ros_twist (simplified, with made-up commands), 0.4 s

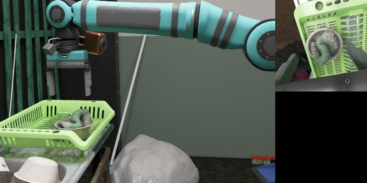R 899 613 188, 0 0 -100, 72 70 0, 100. Camera 80 1006 371, 77 -61 -21, -63 -78 -2

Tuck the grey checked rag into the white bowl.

twist: {linear: {x: 0.018, y: -0.027, z: -0.013}, angular: {x: 0.00, y: 0.00, z: 0.00}}
gripper: {position: 0.060}
